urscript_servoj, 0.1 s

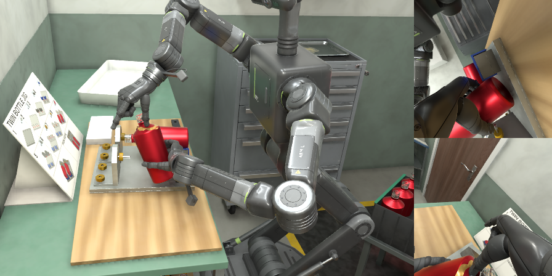R joints 128 10 -115 100 70 -45 78, 513 93 231, 17 10 -98, 87 46 20, 67, tips 13 -7 124, 16 105 124, 6 44 74, -10 40 66, -22 39 59. L joints 48 58 -61 114 127 -32 -149, 444 78 97, 72 -62 -30, 67 74 6, 69, tips 10 -1 124, 22 -84 126, 5 -86 127, -12 -89 122, -28 -90 109. Torso joints 249. Base. Camera 554 1194 762, -21 -86 -46, -98 21 5
servoj([2.2289, 0.1807, -2.0031, 1.7366, 1.2252, -0.7882, 1.3575]) # right
rq_move(77) # right
set_thumb([0.013, -0.007, 0.124]) # right
set_index([0.016, 0.105, 0.124]) # right
set_middle([0.006, 0.044, 0.074]) # right
set_ring([-0.010, 0.040, 0.066]) # right
set_little([-0.022, 0.039, 0.059]) # right
servoj([0.8330, 1.0193, -1.0649, 1.9946, 2.2083, -0.5594, -2.5988]) # left
rq_move(72) # left
set_thumb([0.010, -0.001, 0.124]) # left
set_index([0.022, -0.084, 0.126]) # left
set_middle([0.005, -0.086, 0.127]) # left
set_ring([-0.012, -0.089, 0.122]) # left
set_little([-0.028, -0.090, 0.109]) # left
set_torso([0.249])
set_base([0.000, 0.000, 0.0000])

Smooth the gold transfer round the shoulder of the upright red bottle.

servoj([2.2436, 0.1866, -2.0151, 1.7474, 1.2218, -0.7740, 1.3633]) # right
rq_move(56) # right
set_thumb([0.010, -0.015, 0.120]) # right
set_ring([-0.010, 0.041, 0.066]) # right
set_little([-0.021, 0.039, 0.059]) # right
servoj([0.8082, 1.0217, -1.0458, 1.9911, 2.2372, -0.5535, -2.6229]) # left
rq_move(112) # left
set_thumb([0.022, -0.040, 0.121]) # left
set_index([0.020, -0.064, 0.123]) # left
set_middle([0.005, -0.071, 0.124]) # left
set_ring([-0.012, -0.081, 0.122]) # left
set_little([-0.028, -0.087, 0.109]) # left
set_base([0.000, 0.000, 0.0001])
